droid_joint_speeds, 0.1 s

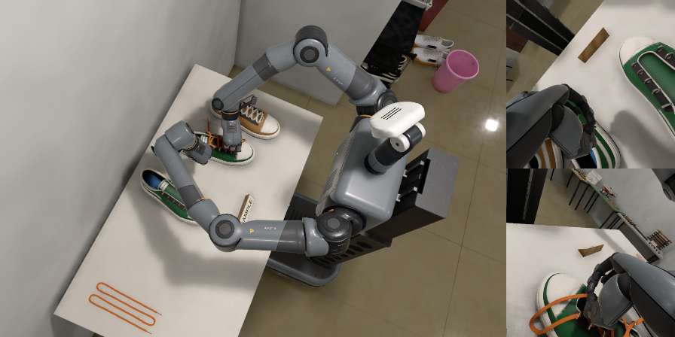R joints 120 29 -141 89 -161 -49 -119, 473 -46 93, -2 1 -100, -48 88 2, 0, tips 17 38 108, 24 49 109, 6 45 65, -13 42 58. L joints 72 40 -71 64 -78 87 36, 587 69 119, 38 -16 -91, 92 11 37, 0, tips 16 -40 108, 24 -49 109, 6 -45 64, -14 -43 56. Torso joints 657. Base. Camera 324 526 1452, 3 -35 -93, -92 -38 11

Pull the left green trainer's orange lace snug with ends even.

[0.01, 0.00, 0.00, 0.02, 0.00, 0.01, 0.00, 1.00, 0.000, 0.000, 0.000, 0.000, 0.000, 0.000, 0.000, 0.000, 0.000, 0.000, 0.000, 0.000, 0.31, -0.11, -0.20, -0.05, -0.23, 0.26, 0.56, 1.00, 0.000, 0.000, 0.000, 0.000, 0.000, 0.000, 0.000, 0.000, 0.000, 0.000, 0.000, 0.000, 0.000, 0.000, 0.000, 0.00]
